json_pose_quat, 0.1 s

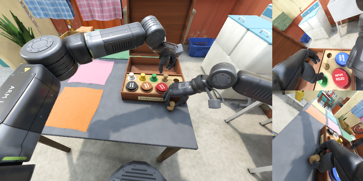R 428 -136 859, 0 0 -100, 25 97 1, 19, tips 14 28 124, 24 61 126, 6 63 125, -11 42 56, -22 42 51. L 576 -99 947, 0 0 -100, -69 73 0, 38, tips 15 -20 125, 23 -73 125, 6 -73 125, -10 -40 66, -21 -39 59. Base. Head 5 42. Camera 144 5 1282, 64 7 -77, 9 -100 -1
{"right": {"position": [0.428, -0.136, 0.859], "rotation": [0.001, 0.124, 0.992, 0.002], "gripper": 0.019, "thumb": [0.014, 0.028, 0.124], "index": [0.024, 0.061, 0.126], "middle": [0.006, 0.063, 0.125], "ring": [-0.011, 0.042, 0.056], "little": [-0.022, 0.042, 0.051]}, "left": {"position": [0.576, -0.099, 0.947], "rotation": [0.003, -0.368, 0.930, 0.000], "gripper": 0.038, "thumb": [0.015, -0.020, 0.125], "index": [0.023, -0.073, 0.125], "middle": [0.006, -0.073, 0.125], "ring": [-0.010, -0.040, 0.066], "little": [-0.021, -0.039, 0.059]}, "base": [0.000, 0.000, 0.000], "head": [0.086, 0.735]}

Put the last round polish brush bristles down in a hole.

{"right": {"position": [0.428, -0.136, 0.860], "gripper": 0.004, "thumb": [0.016, 0.040, 0.121], "index": [0.023, 0.054, 0.124], "middle": [0.006, 0.058, 0.123], "ring": [-0.011, 0.043, 0.056]}, "left": {"position": [0.557, -0.063, 0.951], "rotation": [-0.010, -0.405, 0.914, -0.009], "gripper": 0.039, "ring": [-0.010, -0.041, 0.066], "little": [-0.021, -0.040, 0.059]}}
